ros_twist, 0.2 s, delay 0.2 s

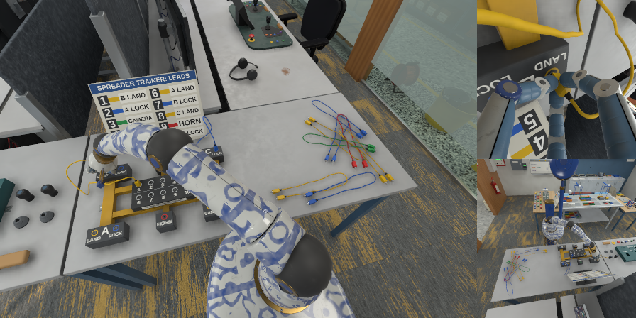R 581 548 873, 31 50 -81, 47 66 59, 6, tips 0 -7 144, 12 6 146, -11 7 146. Base. Camera 10 133 1584, 57 -13 -81, -23 -97 0

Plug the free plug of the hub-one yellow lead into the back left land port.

twist: {linear: {x: 0.001, y: 0.000, z: -0.008}, angular: {x: 0.00, y: 0.00, z: 0.00}}
gripper: {position: 0.006}
thumb: {thumb_x: 0.000, thumb_y: -0.006, thumb_z: 0.001}
index: {index_x: 0.000, index_y: 0.000, index_z: 0.000}
middle: {middle_x: 0.000, middle_y: 0.000, middle_z: 0.000}
cmd_vel: {linear: {x: 0.000, y: 0.000}, angular: {z: 0.00}}
